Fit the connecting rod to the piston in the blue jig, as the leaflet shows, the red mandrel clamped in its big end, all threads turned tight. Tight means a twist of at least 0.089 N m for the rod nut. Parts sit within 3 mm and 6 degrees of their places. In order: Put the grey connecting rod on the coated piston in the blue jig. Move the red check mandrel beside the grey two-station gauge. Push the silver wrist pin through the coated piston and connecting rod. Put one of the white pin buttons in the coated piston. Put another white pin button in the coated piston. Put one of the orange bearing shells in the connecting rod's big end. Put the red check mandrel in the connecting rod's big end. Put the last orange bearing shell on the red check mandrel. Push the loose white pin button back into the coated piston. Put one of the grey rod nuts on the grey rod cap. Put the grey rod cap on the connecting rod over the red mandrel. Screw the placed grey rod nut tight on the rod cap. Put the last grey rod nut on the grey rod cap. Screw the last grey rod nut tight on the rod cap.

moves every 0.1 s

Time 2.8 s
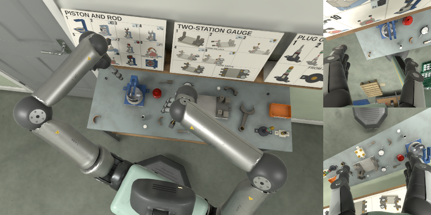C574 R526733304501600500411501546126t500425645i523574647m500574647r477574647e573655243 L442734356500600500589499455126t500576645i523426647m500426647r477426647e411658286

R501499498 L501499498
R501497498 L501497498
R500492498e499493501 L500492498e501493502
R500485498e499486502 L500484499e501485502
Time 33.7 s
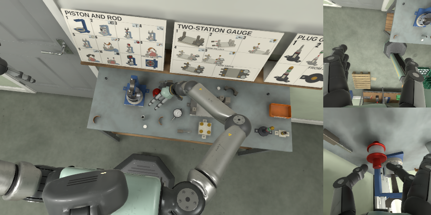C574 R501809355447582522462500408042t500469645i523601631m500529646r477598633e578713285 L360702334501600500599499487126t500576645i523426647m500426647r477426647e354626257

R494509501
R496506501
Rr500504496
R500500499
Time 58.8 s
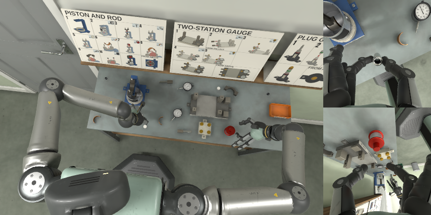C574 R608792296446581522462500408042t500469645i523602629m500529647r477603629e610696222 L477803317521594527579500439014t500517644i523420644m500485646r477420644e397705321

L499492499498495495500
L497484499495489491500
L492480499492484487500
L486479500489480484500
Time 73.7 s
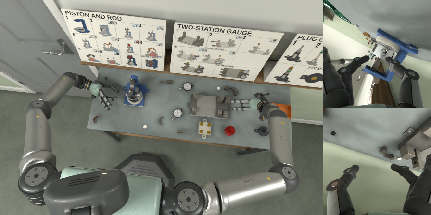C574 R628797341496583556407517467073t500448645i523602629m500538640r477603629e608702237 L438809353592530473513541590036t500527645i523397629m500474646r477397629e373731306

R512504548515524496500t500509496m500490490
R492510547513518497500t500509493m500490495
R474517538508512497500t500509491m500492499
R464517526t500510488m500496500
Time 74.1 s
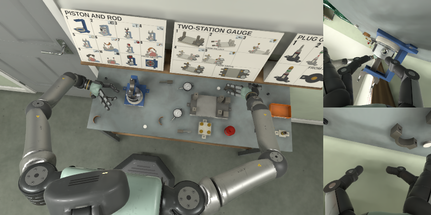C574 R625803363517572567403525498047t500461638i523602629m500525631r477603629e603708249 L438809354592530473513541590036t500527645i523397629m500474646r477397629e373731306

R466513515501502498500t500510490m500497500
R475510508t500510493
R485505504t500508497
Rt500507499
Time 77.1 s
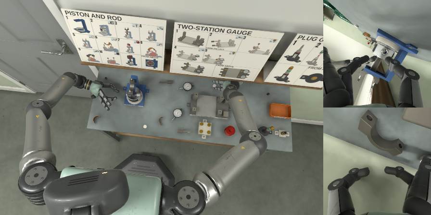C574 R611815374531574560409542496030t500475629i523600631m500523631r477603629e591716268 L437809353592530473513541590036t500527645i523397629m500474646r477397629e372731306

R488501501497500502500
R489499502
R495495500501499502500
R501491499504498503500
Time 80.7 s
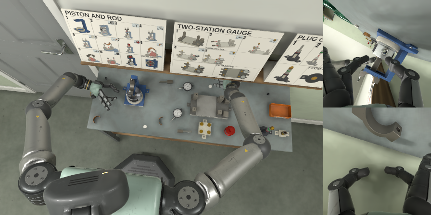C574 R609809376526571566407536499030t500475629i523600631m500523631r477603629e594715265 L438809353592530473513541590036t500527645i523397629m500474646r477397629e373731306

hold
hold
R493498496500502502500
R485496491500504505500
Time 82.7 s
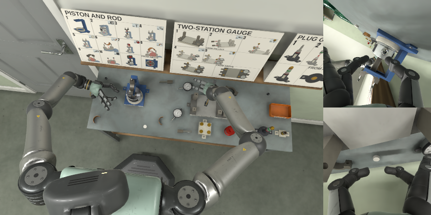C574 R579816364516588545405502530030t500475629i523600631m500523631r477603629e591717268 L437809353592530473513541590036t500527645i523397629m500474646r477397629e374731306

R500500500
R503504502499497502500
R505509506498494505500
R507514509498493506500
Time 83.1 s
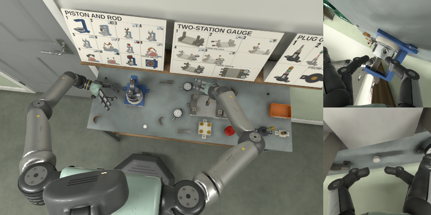C574 R580818365512589545404500527030t500475629i523600631m500523631r477603629e590718269 L437809353592530473513541590036t500527645i523397629m500474646r477397629e374731306

R507516510498493506500
R504515508499495504500
R501513507
R500512505
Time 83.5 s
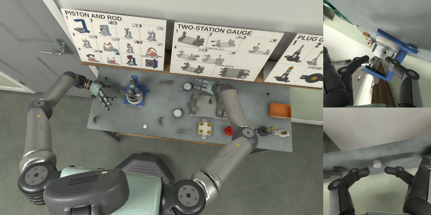C574 R582825370502590543402493519030t500475629i523600631m500523631r477603629e585722274 L438809354592530473513541590036t500527645i523397629m500474646r477397629e374731306

R500510503
R500505501i500502498
R499501500
Ri500502498
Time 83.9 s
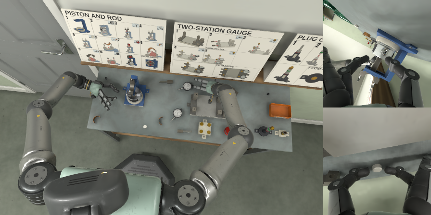C574 R582829371502590543402493519030t500475629i523601631m500523631r477603629e583724275 L437809354592530473513541590036t500527645i523397629m500474646r477397629e374731306

hold
Ri500499501
Ri500504496
Rt500502500i500503497m500498500
Rt500505500i500503497m500495500
R499497498t500509500m500492500
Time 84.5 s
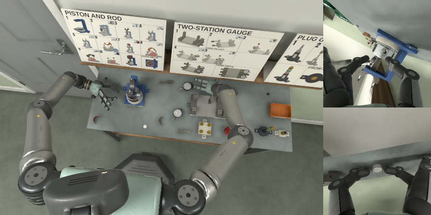C574 R582829371502590543402493519028t500476629i523600631m500521631r477603629e583724275 L437809354592530473513541590036t500527645i523397629m500474646r477397629e374731306

Rt500511500m500490500
Rt500502498i500502498m500495497r500499501
R499499499t500505496i500499500m500490494r500497503
Rt500501497i500499501m500494496r500496504
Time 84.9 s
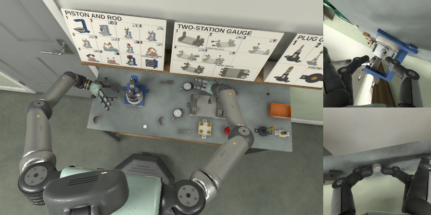C574 R582828371502590543402493519015t500482628i523599633m500515629r477602630e583723275 L437809353592530473513541590036t500527645i523397629m500474646r477397629e374731306

Rt500503498i500499501m500495498
Rt500504498m500494498r500497503
Rt500505499m500493498
Rt500506498i500499500m500492497
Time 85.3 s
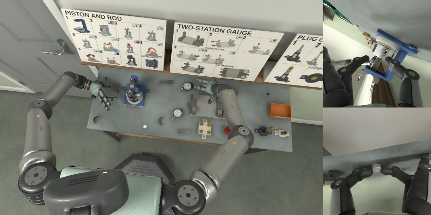C574 R582828371502590543402493519015t500482628i523597634m500515630r477597634e583723275 L437809354592530473513541590036t500527645i523397629m500474646r477397629e374731306

Ri500499501m500491496r500499500
R500499499t500507497m500489495r500499501
R499495498i500496503m500488494r500497502
R499489496t500508497i500498501m500487494r500495503
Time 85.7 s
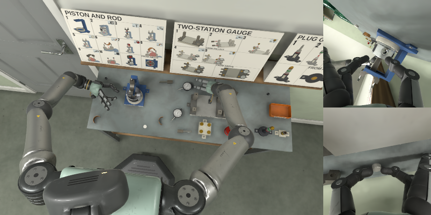C574 R582828371502590543402493519015t500482629i523597634m500515630r477596634e584723275 L437809354592530473513541590036t500527645i523397629m500474646r477397629e374731306

R498482492t500509496i500499501m500486493r500497502
R496477487502501499500t500510495i500498501m500486492r500496502
R495474484504504499500t500511494i500496503m500484491r500496503
R495474483506506499500i500497502r500495503
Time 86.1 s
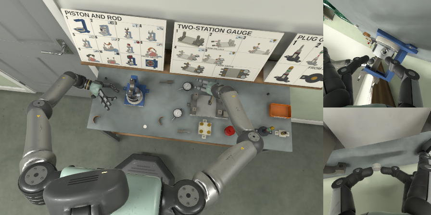C574 R580819366505589546403494522014t500483629i523593637m500515631r477591638e591718268 L437809354592530473513541590036t500527645i523397629m500474646r477397629e374731306

R496478486506505499500i500497502m500483490r500496503e515490483
R497483489505504499500t500512493i500497502m500482489r500496502
R498490495
R499497498t500513492i500497502m500480488r500497501
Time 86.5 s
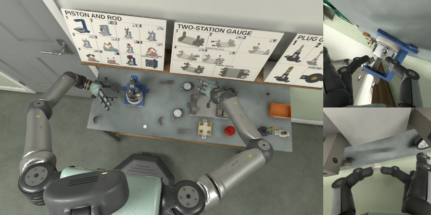C574 R579811362509585552404494527014t500483629i523589639m500515631r477586641e596715261 L437809353592530473513541590036t500527645i523397629m500474646r477397629e373731306

R499499499i500497502m500480487r500497502
hold
Rt500514491i500497501m500478486r500497502
Rt500515491i500498501r500496502
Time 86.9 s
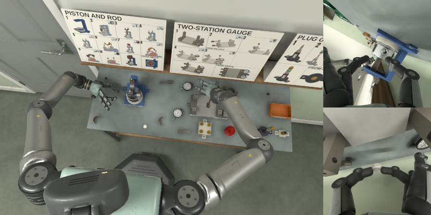C574 R579811362509585551404494527014t500483629i523585642m500515631r477582643e597715261 L437809354592530473513541590036t500527645i523397629m500474646r477397629e373731306

Ri500497501m500477485
Ri500495502r500497501 Lt500507502m500493502
Lt500523505m500478505
Ri500495502r500498501 Lt500539503m500466503
Lt500539499m500463499
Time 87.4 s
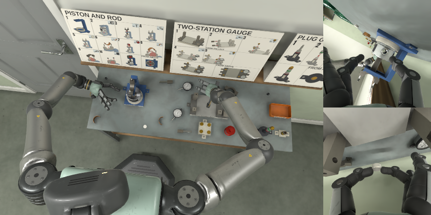C574 R579811362509585551404494527014t500483630i523580644m500515631r477579645e597715261 L437809354592530473513541590071t500544650i523397629m500456651r477397629e373731306

Lt500532495m500470496
Lt500518495
hold
Lm500498499
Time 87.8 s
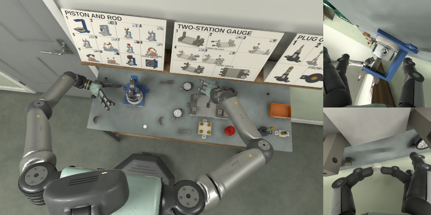C574 R579811362509585551404494527014t500483630i523578644m500515631r477578645e597715261 L437809354592530473513541590126t500574646i523397629m500426647r477397629e373731306

L500499497t500500499m500501499
Rt500514491m500478486 L499499491502501502500t500496500m500505500
Rm500479486 L498499483505502505500t500493500m500508500
L496498472509504509500t500491500m500510500
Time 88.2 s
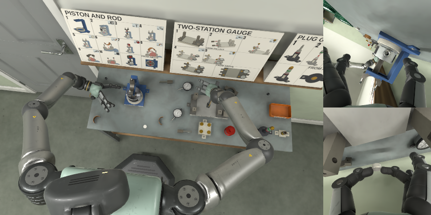C574 R579812362509585551404494527014t500483630i523578644m500515631r477578645e597715261 L437810350590534473513538591122t500571645i523397629m500431647r477397629e368729304

Rm500479487 L496497461512507512500t500490499m500511499
L501496455515510515500t500491499m500511499
L511496453517512517500t500493500m500510500
L526497458517513518500t500494500m500510500
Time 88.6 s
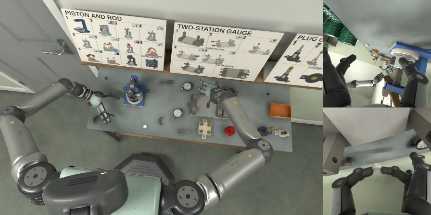C574 R579811362509585551404494527014t500483630i523578644m500515631r477578645e597715261 L438809332577558473519520596098t500560645i523397629m500445646r477397629e350720296

L539498466515514518500t500494500m500511500
L548498473514515518500t500493500m500512496
L552498477514515518500t500492499m500512491e544493535
L555498477513516518500t500491500m500512488
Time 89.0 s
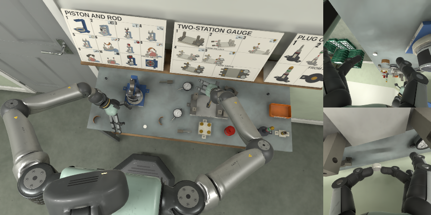C574 R579811362509585551404494527014t500483630i523578644m500515631r477578645e596715261 L457809319552582475536506593077t500554645i523397629m500459643r477397629e360717305

Rt500513492m500480487 L552499478512516518500t500491499m500510488
L544504481510516517500t500491496m500510492
L534510485508515516500t500491492m500510496
L519513491506511512500t500491489m500508498
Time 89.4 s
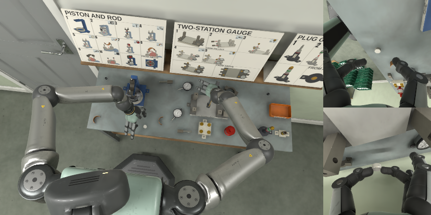C574 R580812362509585551404493527014t500483630i523578644m500515631r477578645e596715261 L476812311524595479556504583054t500543642i523397629m500472631r477397629e391715318

L506514496503506507500t500491487
L498508499501503503500t500490490
L497502499t500491494m500501500
Lt500492498
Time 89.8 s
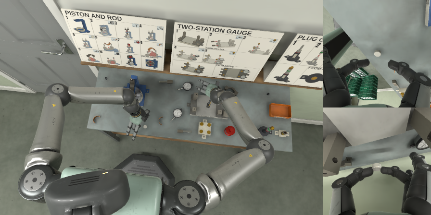C574 R579811362509585551404494527014t500483630i523578644m500515631r477578645e596715261 L477816311516597481561506579037t500531629i523397629m500477630r477397629e399715319

Lt500497501
Lt500496501
hold
Lt500497500
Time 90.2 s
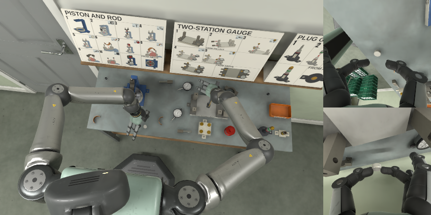C574 R579811362509585551404493527014t500483630i523578644m500515631r477578645e596715261 L478816310516597481561506579032t500527629i523397629m500477631r477397629e399715319

hold
hold
L501505497
L504510495501499500500
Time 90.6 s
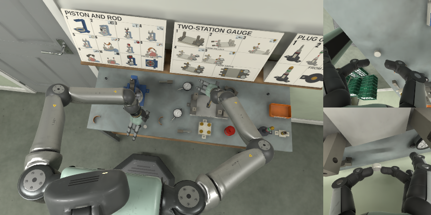C574 R579811362509585551404494527014t500483630i523578644m500515631r477578645e596715261 L478818310516597481561506579030t500525629i523397629m500477631r477397629e399716319

L505514494
L505515495
L503515495
L502514495
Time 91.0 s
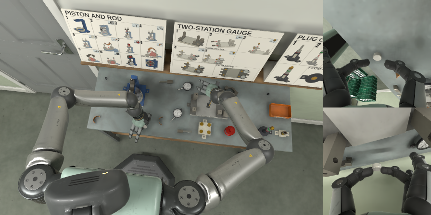C574 R580812362509585551404493527014t500483630i523578644m500515631r477578645e596715261 L480823308516597481560505580030t500525629i523397629m500477631r477397629e402720318

L501512496
L500511497
L500506499
hold
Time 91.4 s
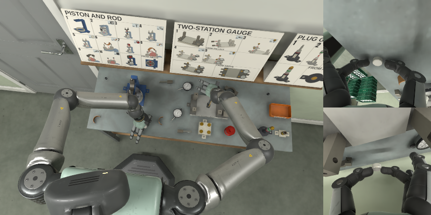C574 R579811362509585551404494527014t500483630i523578644m500515631r477578645e596715261 L481828307516597481560505580030t500525629i523397629m500477631r477397629e404723317

L499499499
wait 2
L499498499
L499497499
hold
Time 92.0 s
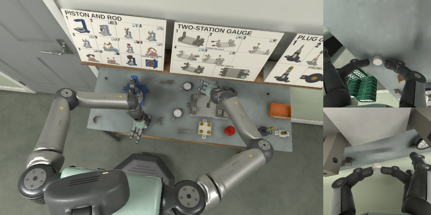C574 R579811362509585551404493527014t500483630i523578644m500515631r477578645e596715261 L481828307516597482560505580030t500525629i523397629m500477631r477397629e404723317

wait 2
Lt500498500m500503500
Lt500494500m500507500
Lt500491500m500510500
Lm500507500
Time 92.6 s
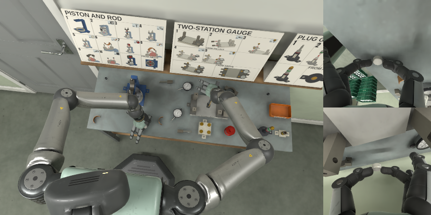C574 R579811362509585551404493527014t500483630i523578644m500515631r477578645e596715261 L481827307516597482560505580018t500519629i523397629m500484631r477397629e404723317

Lt500497498i500502502m500506497r500502502
Lt500493495i500506505m500513492r500506505
Lt500489492m500520486
Li500506505m500518489r500506505
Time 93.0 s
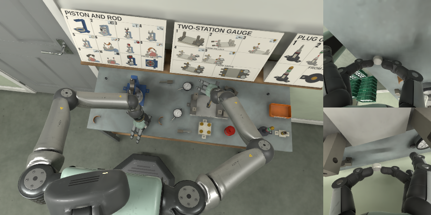C574 R579811362509585551404493527014t500483630i523578644m500515631r477578645e596715261 L481827307516597482560505580015t500518629i523402633m500486629r477402633e404723317

Lt500488493i500506505m500518490r500506505
Lt500492495i500506505m500513494r500506505
Lt500493496i500507505m500511495r500507505
Li500506504r500506504
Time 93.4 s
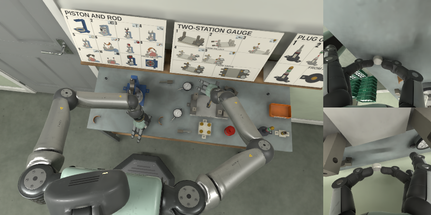C574 R579811362509585551404493527014t500483630i523578644m500515631r477578645e596715261 L481827307516597482560505580015t500518629i523409639m500485630r477409639e404723317

hold
Li500504502r500504502
Li500504502r500504502
hold
Li500505502r500505502
hold
L499497499i500505502r500505502
L499491500i500504502r500504502
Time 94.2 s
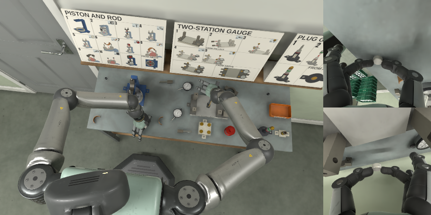C574 R579811362509585551404493527014t500483630i523578644m500515631r477578645e596715261 L481827307516597481560505580015t500518629i523419643m500485630r477419643e404723317

L498483500
L498476501500501499500e496484505
L497476501
L497480501
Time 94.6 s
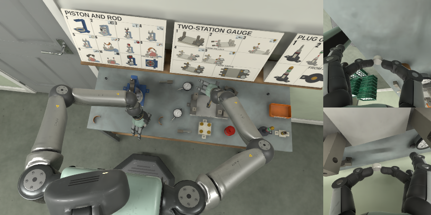C574 R579811362509585551404493527014t500483630i523578644m500515631r477578645e596715261 L480818308517597482561505579015t500518629i523422645m500485630r477422645e401717319

L498487500
hold
hold
hold
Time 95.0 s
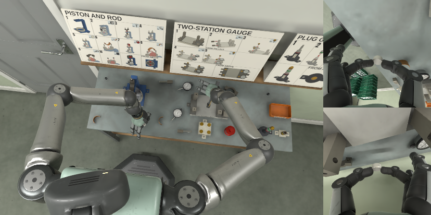C574 R579812362509585551404493527014t500483630i523578644m500515631r477578645e596715261 L480815308516597481561505579015t500518629i523422645m500485630r477422645e401715319

R499491495501502503500 L494498503499493499500
R498482490501504508500 L488498507497485498500
R497469482500506514500 L481498512496478497500
R493459477500508519500 L477497514494473496500
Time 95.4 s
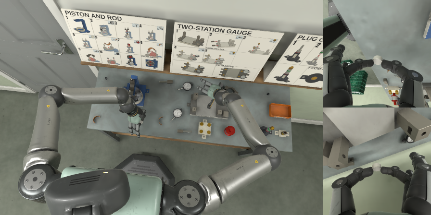C574 R578802357499586552408479534014t500483630i523578644m500515631r477578645e600712255 L475815313524595482539508592015t500518629i523422645m500485630r477422645e392717318

R481461476500510524500 L475497516493470495500
R467471479498511527500 L474498517491469495500t500492496m500512494
R452486486496511528500 L474498517490470495500t500490494m500515492
R442499492495510527500e497507505 L475498518489471495500t500489493m500517490
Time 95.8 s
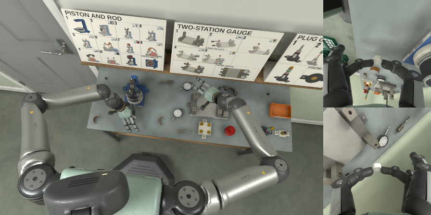C574 R562793349475582551430448549014t500483630i523578645m500515631r477578645e605709245 L464813320539591483496520598015t500518629i523422645m500485630r477422645e373720311

R438506494494509526500 L476498518488471494500t500487492m500519488
R437506495493509525500 L475497518487471494500t500486491m500521486
R438507493492509525500 L475497516486472494500t500484490m500524484
R439506494491508524500 L476497516486473494500e478501484
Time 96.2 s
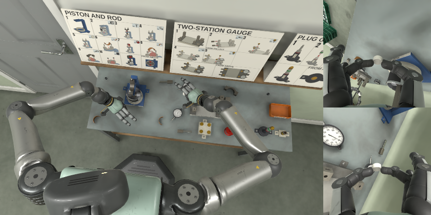C574 R538795348455575548457434562014t500483630i523578645m500515631r477578645e602715249 L456812328551584485462538584015t500518629i523422645m500486630r477422645e359722303

R438507494490507524500 L475498516484473494500t500483489
R438507495489507524500e485523516 L475498517483474494500
R438508494487506524500 L476498517482474494500
R439508495486505524500 L476498517481475494500
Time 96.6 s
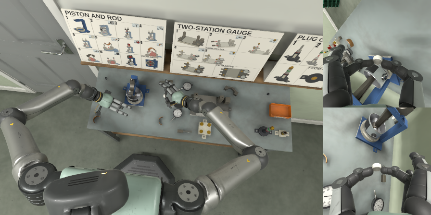C574 R507799346433561541492438578014t500483630i523578645m500515631r477578645e596725256 L444811337565575487437563545014t500517629i523422645m500485630r477422645e351723296

R441513499485505524500 L476498517480476493500t500484490m500524485
R445520504484504523500 L476498517480477493500
R456528511484503520500 L477498517479478493500
R468532516486502518500 L478498517478478493500t500485490m500523485
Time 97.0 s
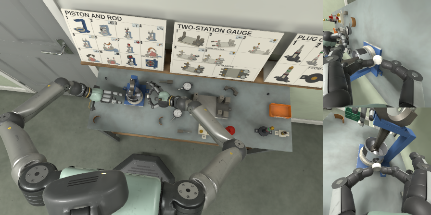C574 R485809349417546533514460591014t500483630i523578645m500515631r477578645e581741264 L434811345577564490436577500014t500517629i523422645m500486631r477422645e348726292

R480526514490501513500 L482498516478480493500t500486491m500522486
R488518509493501508500 L486499514476481493500m500521486
R496507504497501503500 L495500511476482493500m500521487
R500502500 L502502509475482492500m500520487
